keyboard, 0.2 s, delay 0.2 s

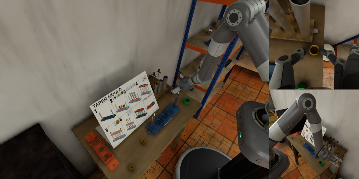R 311 775 816, -41 79 45, 67 -7 73, 40, tips 0 -34 175, 30 122 159, 0 30 177, -30 122 159. Base. Camera 822, -1 69 72, 100 1 0

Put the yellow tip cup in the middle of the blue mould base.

> f10 z2 thumb 0 -3 1 index 0 2 -1 middle 0 5 1 ring 0 2 -1
